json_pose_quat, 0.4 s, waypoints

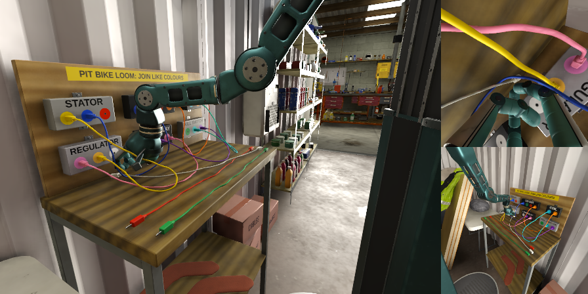R 641 38 36, 74 -8 -67, 67 -6 74, 12, tips 0 29 105, 6 3 148, -5 3 147. Base. Camera 203 560 267, 25 -93 -27, -97 -25 -2
{"arm": {"position": [0.641, 0.038, 0.036], "rotation": [0.304, 0.678, 0.613, 0.269], "gripper": 0.012, "thumb": [0.000, 0.029, 0.105], "index": [0.006, 0.003, 0.148], "middle": [-0.005, 0.003, 0.147]}, "base": [0.000, 0.000, 0.000]}

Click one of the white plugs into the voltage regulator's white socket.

{"arm": {"position": [0.641, 0.038, 0.037], "gripper": 0.029, "thumb": [0.000, 0.029, 0.106], "index": [0.017, 0.009, 0.153], "middle": [-0.017, 0.010, 0.152]}}
